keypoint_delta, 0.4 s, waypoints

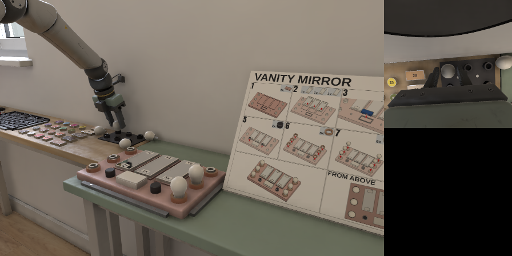R -285 299 1017, 16 95 27, 85 0 -53, 44. Base. Camera 1061, 0 30 95, 100 1 0

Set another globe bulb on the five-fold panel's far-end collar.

R500503500 B500500500
